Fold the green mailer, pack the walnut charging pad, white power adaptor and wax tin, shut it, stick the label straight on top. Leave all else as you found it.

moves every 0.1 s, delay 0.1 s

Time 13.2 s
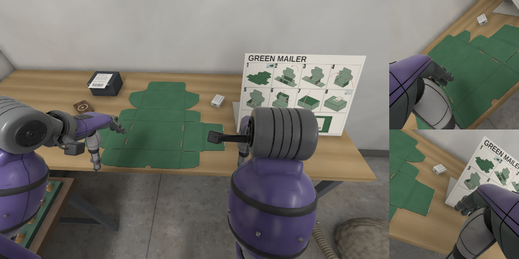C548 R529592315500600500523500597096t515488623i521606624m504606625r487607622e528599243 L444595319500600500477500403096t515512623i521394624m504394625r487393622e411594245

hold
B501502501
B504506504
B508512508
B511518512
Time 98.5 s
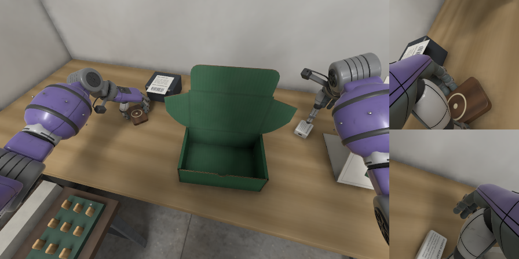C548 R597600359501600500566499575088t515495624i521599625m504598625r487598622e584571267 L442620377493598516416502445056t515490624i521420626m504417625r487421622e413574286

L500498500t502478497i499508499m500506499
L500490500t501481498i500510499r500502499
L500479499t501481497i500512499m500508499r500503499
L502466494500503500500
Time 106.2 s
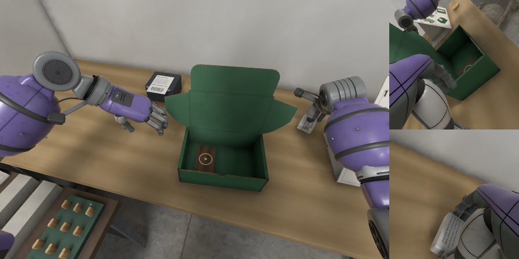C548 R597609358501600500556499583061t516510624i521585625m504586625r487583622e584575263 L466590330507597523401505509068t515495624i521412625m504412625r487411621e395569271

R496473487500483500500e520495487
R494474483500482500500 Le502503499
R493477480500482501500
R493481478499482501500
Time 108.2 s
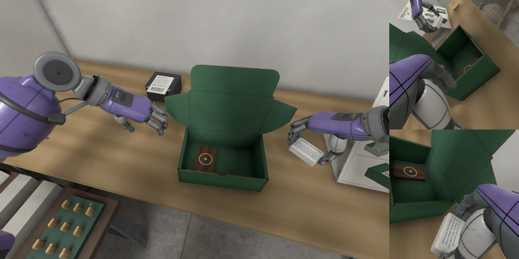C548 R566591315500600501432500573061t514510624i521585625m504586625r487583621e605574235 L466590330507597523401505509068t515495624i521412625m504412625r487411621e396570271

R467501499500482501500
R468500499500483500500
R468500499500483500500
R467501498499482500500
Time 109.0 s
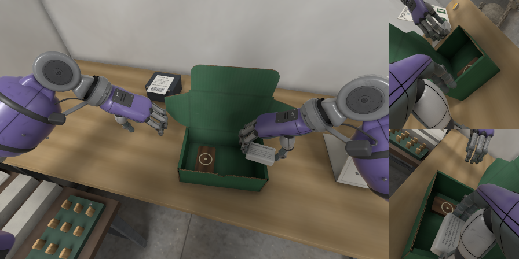C548 R537592313499600500404499527061t514510624i521585625m504586625r487583621e593576252 L466590330507597523401505509068t515495624i521412625m504412625r487411621e396570271

R470501499500484500500
R481501499500490500500t502520498
R494500499500497501500
hold
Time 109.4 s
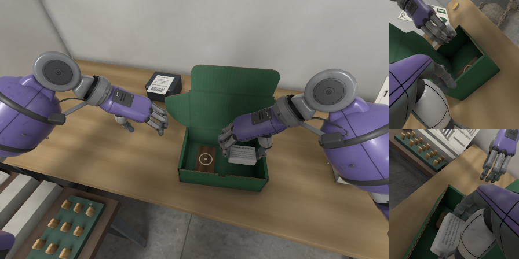C548 R529593313499600500401499512061t515510624i521585625m504586625r487583621e589576258 L466590330507597523401505509068t515495624i521412625m504412625r487411621e396570271

R501500500
hold
hold
R501519500
R501537500
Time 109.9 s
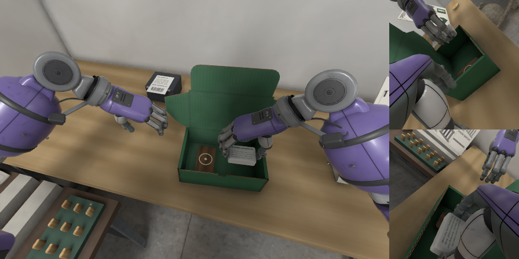C548 R529593313499600500401499512061t515509624i521585625m504586625r487583621e588578256 L466590330507597523401505509068t515495624i521412625m504412625r487411621e396570271

R500541499
R500538499
R500533499
R500525500
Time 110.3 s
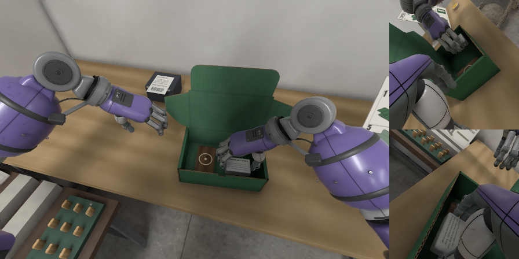C548 R529611313499600499401499512061t515509624i521585625m504586625r487583621e587583251 L466590330507597523401505509068t515495624i521412625m504412625r487411621e396570271

R500519500
R500515500
R500507500
hold
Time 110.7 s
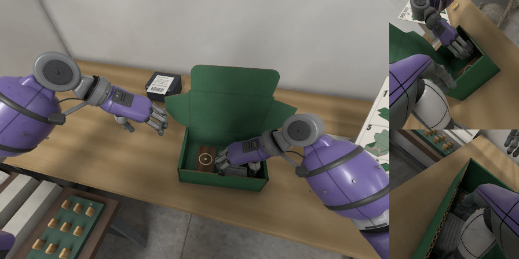C548 R529619313499600500401499512061t515509624i521585625m504586625r487583621e586584249 L466590330507597523401505509068t515495624i521412625m504412625r487411621e396570271

R500500500
Rt500521498r502498501
Rt500515499i500491500m500496500r501498500
Rt500505500i500497500m500499500r500499500
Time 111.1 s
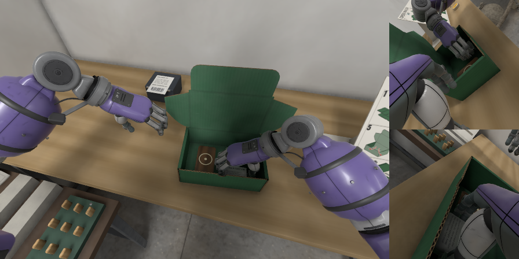C548 R529619313499600500401499512061t515510624i521585625m504586625r487583622e586584249 L466590330507597523401505509068t515495624i521412625m504412625r487411621e396570271

Rt500499500i500501500m500501500r499500499
Rt500499500i500501500m500501500r500501500
Rt500499500i500502500m500502500r500502500
Rt500498500i500502500m500503500r500503500
Rt500493500i500505500m500505500r500508500
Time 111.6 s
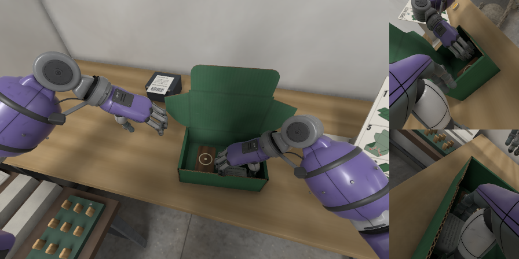C548 R529619313499600500401499512066t515507624i521588625m504588625r487585621e586584249 L466590330507597523401505509068t515495624i521412625m504412625r487411621e396570271

Rr500508500
Rt500496500r501506500
Rr501502500
R500497500
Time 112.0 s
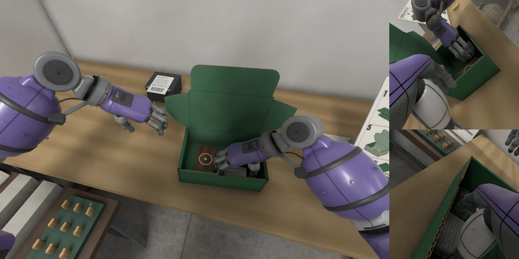C548 R529619313499600500401499512076t515501624i521592625m504592625r487593621e586584249 L466590330507597523401505509068t515495624i521412625m504412625r487411621e396570271

R500481500
R500463500
R504455499500501499500
R509457497500502499500
